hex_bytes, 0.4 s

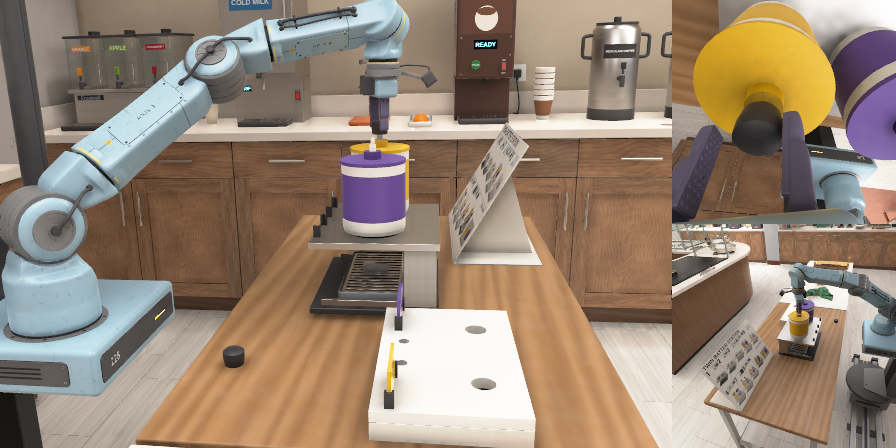R 88 151 1291, -1 100 1, 27 1 -96, 48. Base. Camera 477, -1 26 96, 100 3 0

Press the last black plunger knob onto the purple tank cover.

7E482F73480080080056B800800800
